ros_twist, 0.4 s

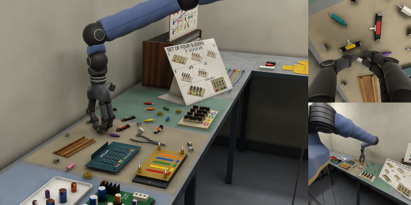R 842 -457 877, -1 1 -100, -59 81 1, 17, tips 0 -21 177, 15 19 178, -15 19 178. Base. Camera 902 998 1465, -18 -93 -32, -98 18 2

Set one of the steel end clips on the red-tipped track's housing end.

twist: {linear: {x: 0.002, y: -0.001, z: -0.013}, angular: {x: 0.00, y: 0.00, z: 0.00}}
gripper: {position: 0.017}
thumb: {thumb_x: 0.000, thumb_y: 0.000, thumb_z: 0.000}
index: {index_x: 0.000, index_y: 0.000, index_z: 0.000}
middle: {middle_x: 0.000, middle_y: 0.000, middle_z: 0.000}
cmd_vel: {linear: {x: 0.000, y: 0.000}, angular: {z: 0.000}}
